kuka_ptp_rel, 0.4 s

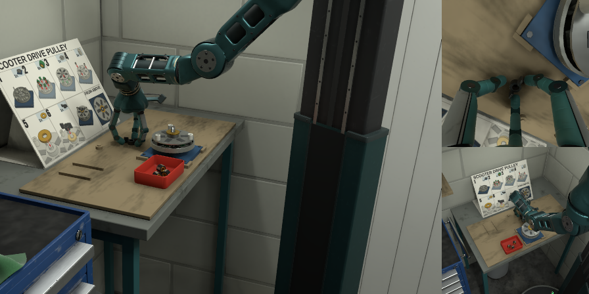R joints 65 34 50 -40 -79 -95, 227 -475 27, 0 0 -100, 80 59 0, 38, tips 0 -27 153, 24 14 152, -23 13 152. Torso joints 845. Base. Camera 1057 730 594, -66 -66 -37, -72 69 6

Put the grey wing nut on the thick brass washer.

PTP_REL {A1 0.00, A2 0.51, A3 -1.43, A4 -0.11, A5 0.66, A6 0.56}
GRIP(35.1)
SET_thumb({thumb_x 0.0, thumb_y 2.3, thumb_z 0.0})
SET_index({index_x -1.5, index_y -1.3, index_z -0.3})
SET_middle({middle_x 1.1, middle_y -1.6, middle_z -0.1})
